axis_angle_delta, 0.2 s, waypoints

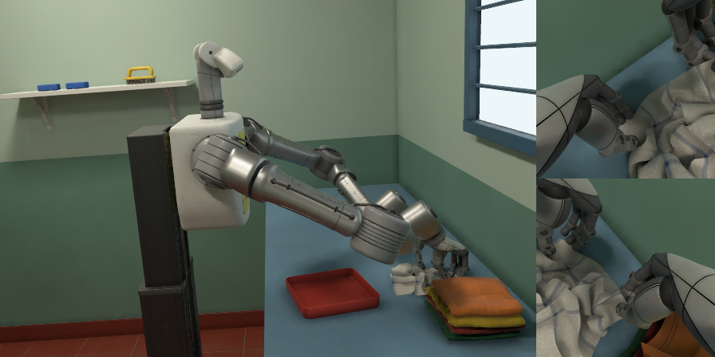R 681 -40 843, 0 0 -100, 93 36 0, 0, tips 18 46 132, 25 62 135, 7 61 135, -11 57 131. L 674 109 826, 2 0 -100, -100 -6 -2, 27, tips 15 -29 135, 25 -72 135, 7 -72 136, -11 -73 131. Base. Camera 197 -1420 1482, 0 98 -22, 100 -1 -7

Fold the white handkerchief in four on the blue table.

right position: 0.0 0.1 0.0; thumb: 0.0 0.9 -0.4; index: -0.1 -0.7 -0.3; middle: -0.1 -0.3 -0.2; ring: 0.0 0.0 0.0
left position: 0.0 0.0 -0.8; rotation: -0.17 -0.38 -0.91 0.1; gripper: 2.6; thumb: 0.0 0.0 0.0; index: 0.0 0.0 0.0; middle: 0.0 0.0 0.0; ring: 0.0 0.1 0.0
base: 0.0 -0.1 0.0
